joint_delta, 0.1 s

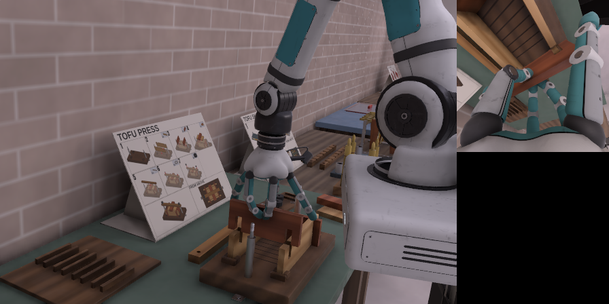R joints 35 14 144 -3 21 -107, 316 -184 165, 0 -2 -100, 26 97 -2, 9, tips 0 -13 146, 99 -32 140, 7 10 146, -7 10 146, -89 -29 145. Torso joints 777. Base. Camera 216 804 563, 18 -95 -26, -98 -21 7

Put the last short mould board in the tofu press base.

R499511499499491502505t500529478i500500500m493476483r508475482l500500500 B500500500
